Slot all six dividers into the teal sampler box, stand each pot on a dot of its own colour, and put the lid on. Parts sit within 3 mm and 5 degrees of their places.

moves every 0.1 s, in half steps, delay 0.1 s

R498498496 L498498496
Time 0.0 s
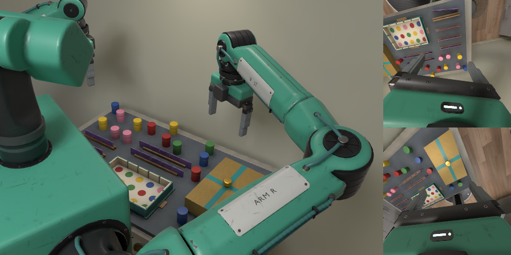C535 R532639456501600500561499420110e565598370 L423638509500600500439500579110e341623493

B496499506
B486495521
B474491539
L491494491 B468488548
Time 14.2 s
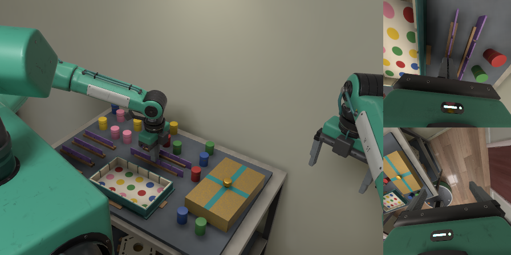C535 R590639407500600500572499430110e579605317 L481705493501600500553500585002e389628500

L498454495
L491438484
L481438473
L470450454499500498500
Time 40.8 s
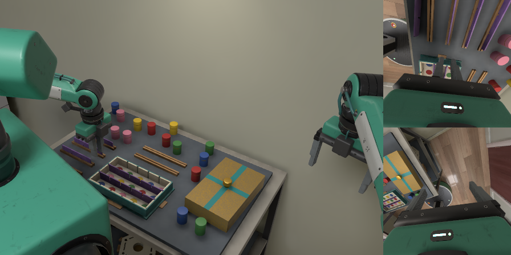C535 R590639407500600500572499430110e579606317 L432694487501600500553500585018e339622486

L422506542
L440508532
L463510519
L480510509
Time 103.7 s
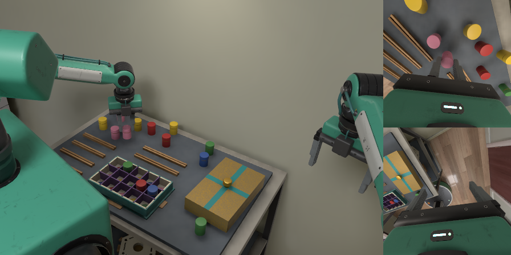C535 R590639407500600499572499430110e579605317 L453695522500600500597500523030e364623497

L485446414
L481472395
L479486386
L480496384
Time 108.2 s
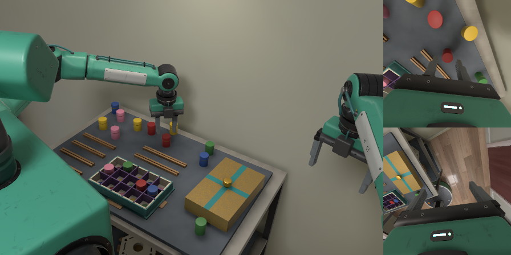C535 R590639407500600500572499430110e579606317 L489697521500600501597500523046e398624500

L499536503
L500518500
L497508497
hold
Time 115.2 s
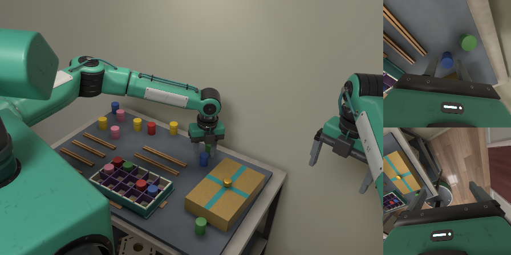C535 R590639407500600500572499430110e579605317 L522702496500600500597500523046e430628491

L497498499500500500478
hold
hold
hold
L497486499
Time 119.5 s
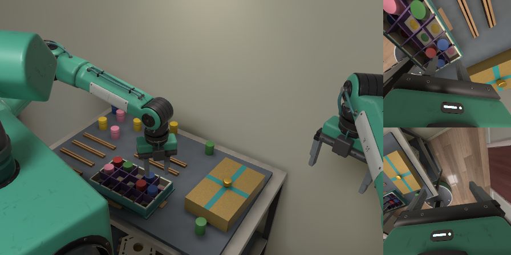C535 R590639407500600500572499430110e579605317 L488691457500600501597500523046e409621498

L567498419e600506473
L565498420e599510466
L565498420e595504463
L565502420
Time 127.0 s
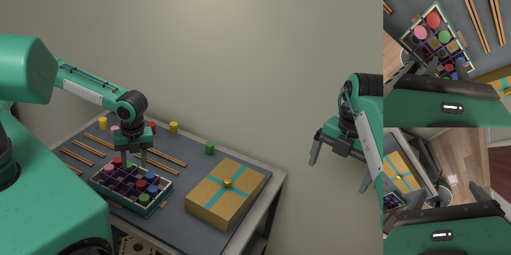C535 R590639407500600500572499430110e579606317 L465691472500600500597500523046e375621499

L460500597e439502490
L460500595e451500489
L458498596502500499500
L460496597
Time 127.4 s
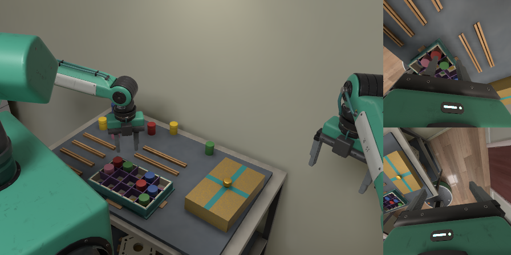C535 R590639407500600500572499430110e579606317 L457691490500600500597500523046e365621497

L460498597
L460500597
L460500595
L461502592e490500498
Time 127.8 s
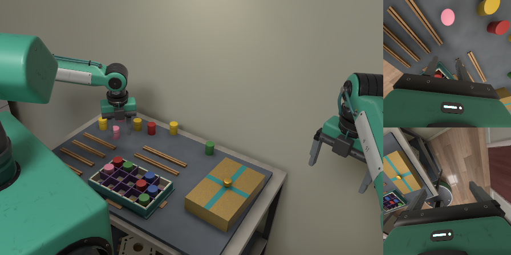C535 R590639407500600500572499430110e579606317 L448691513500600500597500523046e356621494

L467508578e498500501
L476516559e506502504
L484520533
L494516516
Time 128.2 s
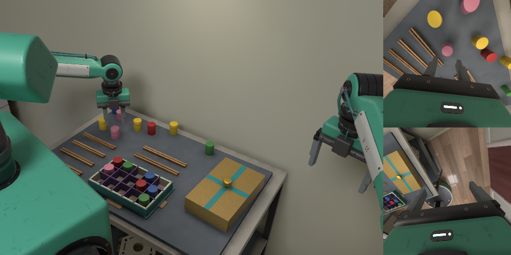C535 R590639407501600499572499430110e579606317 L442693527500600500597500523046e356621494

hold
hold
hold
L499498498
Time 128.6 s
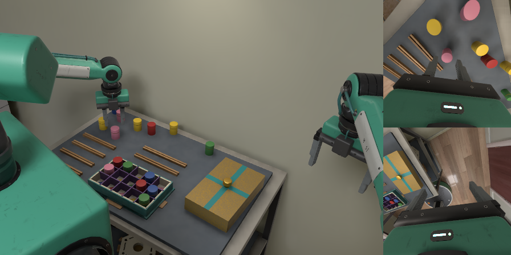C535 R590639407501600500572499430110e579606317 L441696530500600500597500523046e356622494

L499502498
L499518498
L499534498
L499534498
L499520498
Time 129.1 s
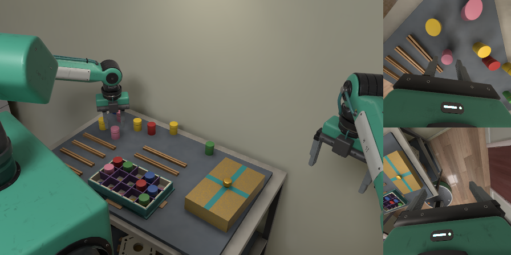C535 R590639407501600500572499430110e579606317 L441699530500600500597500523046e356623494

hold
hold
L500498496500500500478
hold
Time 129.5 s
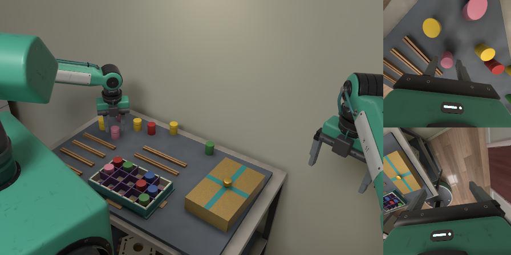C535 R590639407500600499572499430110e579606317 L441702530500600500597500523046e357624495

L499498498
hold
L499494498
L499476498
L500454496500500500490
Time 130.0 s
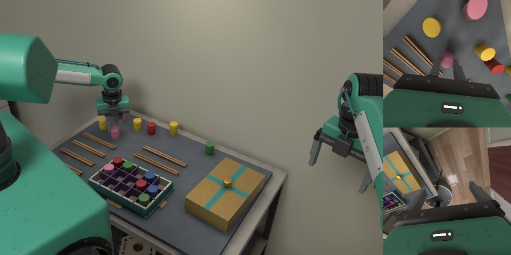C535 R590639407500600499572499430110e579606317 L441702530500600500597500523030e357624494

L503434481
Re500500504 L508426464e493476499
L513436437e495478498
L519456415e497488499
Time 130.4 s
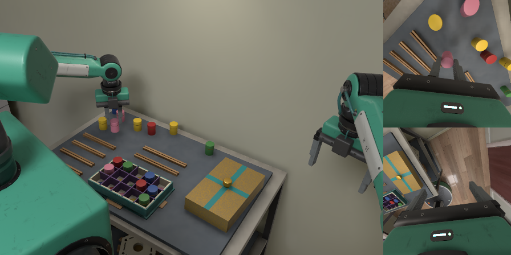C535 R590639407501600499572499430110e579606317 L442691526500600500597499523030e355621494

L521478401e500494500
L521492396
L523498395
L523498395
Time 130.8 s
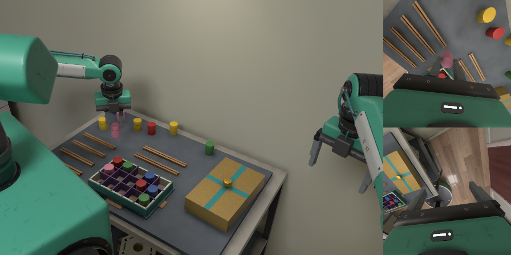C535 R590639407500600499572499430110e579606317 L446685507500600501597500523030e354619493

L521498396
L520498394e534496511
L520498394e541494512
L521498396e548496514
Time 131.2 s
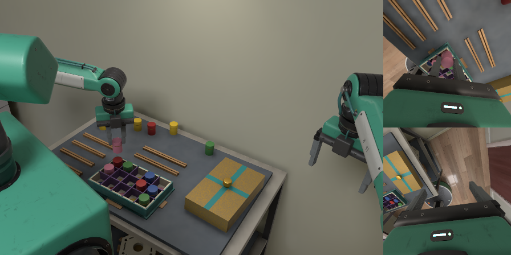C535 R590639407500600499572499430110e579606317 L451685486500600501597500523030e358619495

L521500396e555500515
L523500400
L518504413
L513510431
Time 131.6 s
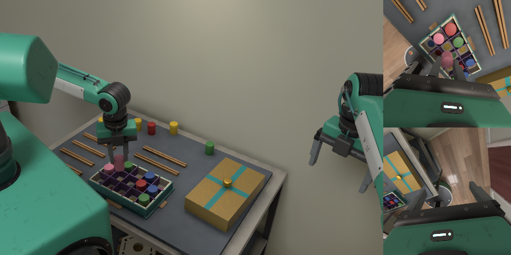C535 R590639407500600500572499430110e579605317 L456685465500600501597500523030e369618498

L507512457
L503512477
hold
L498502496
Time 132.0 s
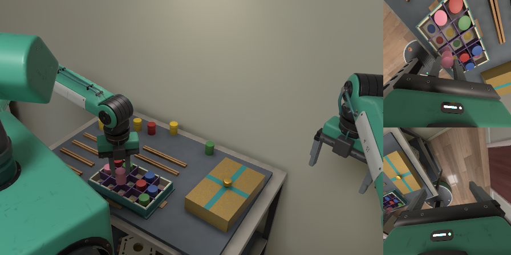C535 R590639407500600500572499430110e579606317 L458688455500600501597500523030e377620499

hold
hold
L499522498
L497546499
L497558499
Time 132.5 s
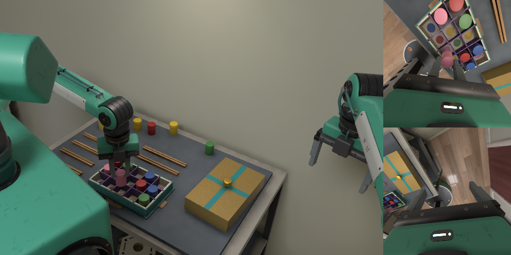C535 R590639407500600500572499430110e579606317 L458690455500600500597500523030e377621499

L499552498e509522500
L498538496e507514501
L499520498500500500516e507504501
Le503504501
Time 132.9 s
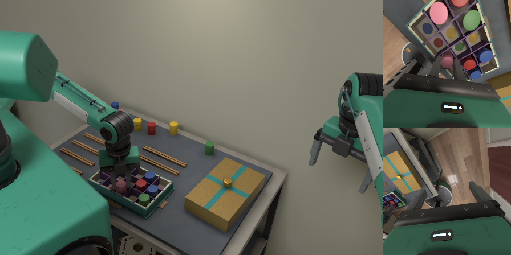C535 R590639407500600500572499430110e579605317 L458700454500600500597500523030e379626499

hold
hold
L497494499
L498470501
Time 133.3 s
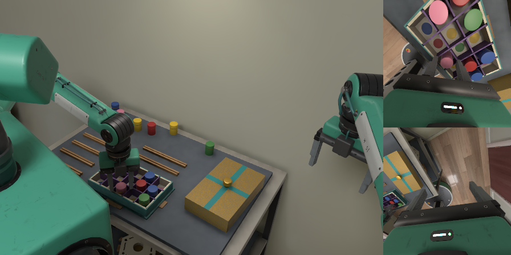C535 R590639407500600500572499430110e579606317 L458701454500600500597500523046e379626500

L501446508502498499500
L508446538502496499500
L513464569500492500500
L516482594500490500500
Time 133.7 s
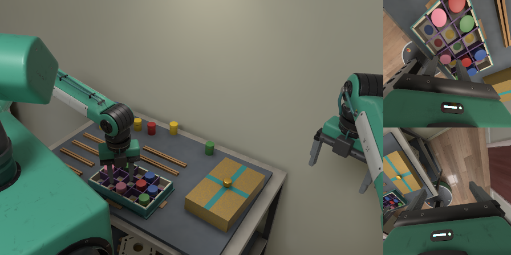C535 R590639407500600500572499430110e579606317 L459693458500600501597499524046e377622499

L518492604500488500500e483488497
L519496605500488500500
L519496605500486500500
L516500604502486499500
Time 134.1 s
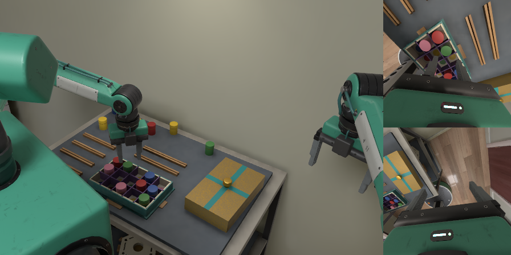C535 R590639407501600500572499430110e579606317 L463691478500600500595500532046e373620499

L519498605502486499500
L519498605502488499500
L519498605502488499500e524500505
L519498605502488499500e532500503
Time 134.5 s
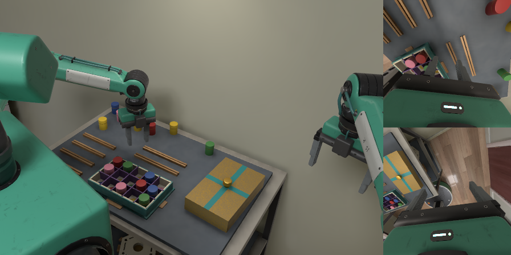C535 R590639407501600500572499430110e579605317 L467691504500600500591500542046e375621499

L521498605502486499500e539500504
L521500605502486499500e546504504
L519502601502488499500e553504505
L515508586503490501500
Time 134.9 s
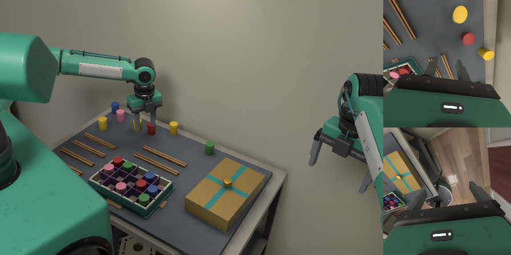C535 R590639407501600500572499430110e579606317 L471691526500600500586500551046e383621500

L511514563503492501500
L508518536502494499500
L503518516
hold
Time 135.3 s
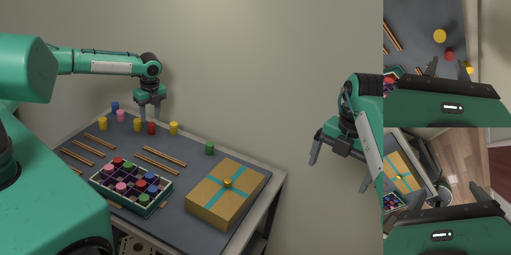C535 R590639407500600500572499430110e579606317 L473694537500600500584500555046e388623500

hold
L499498498
hold
L499502498
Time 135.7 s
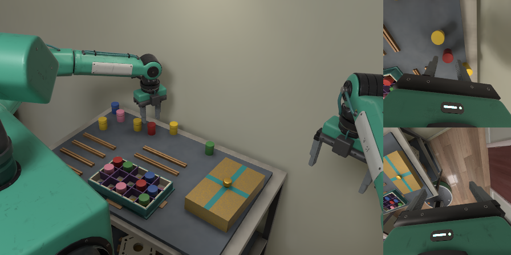C535 R590639407500600500572499430110e579606317 L473695538500600500583500555046e388624500

L501518497
L504534498
L502534499
L502520499
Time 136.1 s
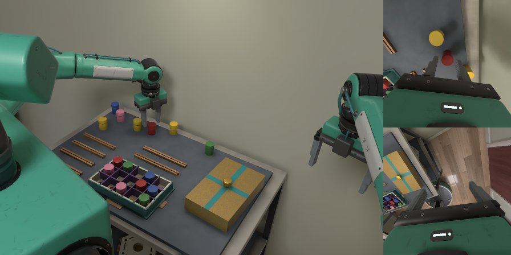C535 R590639407500600500572499430110e579606317 L474700538500600500583500555046e389626500

L499506498
hold
L499496498500500500478
L499498498
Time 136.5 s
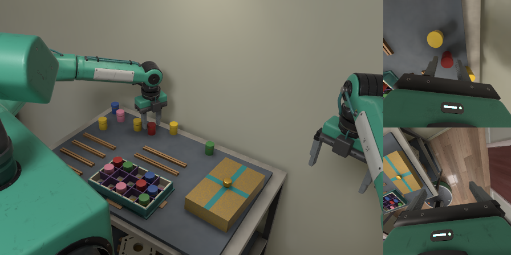C535 R590639407500600500572499430110e579606317 L474702538500600500583500555046e390627500

hold
hold
L499494498
L498478496
L498454495500500500490
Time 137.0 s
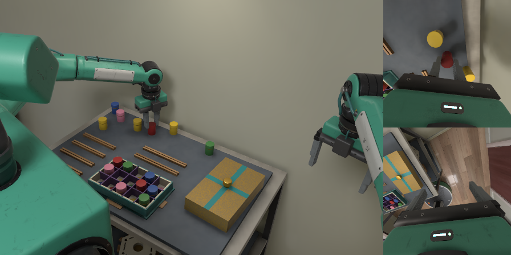C535 R590639407500600500572499430110e579606317 L474702538500600500583500555030e390627500

L494432481500504500500e487468501
L487424462500508500500
L477436434500510500500
L469458411500512500500
